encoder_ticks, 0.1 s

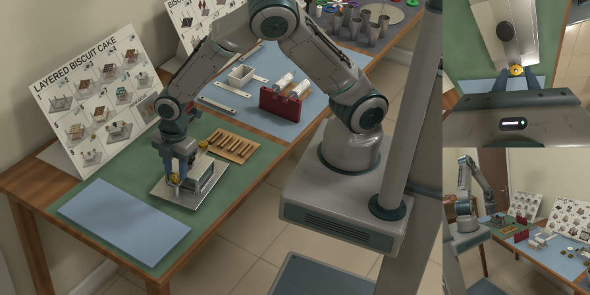R joints -48 35 -24 116 24 34 106, 459 215 902, 0 0 -100, -99 16 0, 38. Torso joints 555. Base. Camera -145 1244 1982, 32 -70 -64, -91 -42 1
1506,2448,1777,3362,2324,2438,3258,38,555,0,0,2048

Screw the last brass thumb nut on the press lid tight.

1479,2398,1742,3353,2289,2497,3286,38,555,0,0,2048
